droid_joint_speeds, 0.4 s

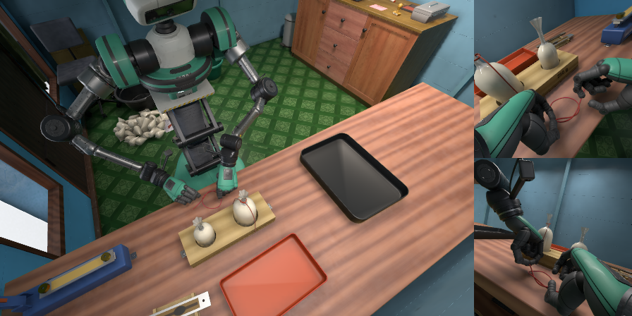R joints 40 66 -76 109 101 22 -17, 490 -143 34, 42 58 -70, 81 12 58, 4, tips 17 33 106, 18 61 108, 6 43 74, -10 40 66, -22 39 59. L joints 54 21 -65 90 42 -60 45, 509 -68 26, -19 -26 -95, -93 36 9, 0, tips 18 -40 107, 19 -51 108, 7 -45 63, -10 -43 56, -22 -42 51. Torso joints 236. Base. Camera 931 -163 796, -55 25 -80, 48 88 -5

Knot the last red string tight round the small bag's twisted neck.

[1.11, 0.03, -0.98, -0.26, -1.90, -0.22, 2.10, 0.96, 0.000, 0.000, 0.000, 0.000, 0.000, 0.000, 0.000, 0.000, 0.000, 0.000, 0.000, 0.000, 0.000, 0.000, 0.000, -0.07, 0.05, 0.00, 0.10, -0.15, 0.05, 0.13, 1.00, 0.000, 0.000, 0.000, 0.000, 0.000, 0.000, 0.000, 0.000, 0.000, 0.000, 0.000, 0.000, 0.000, 0.000, 0.000, 0.001, 0.000, 0.000, 0.000]
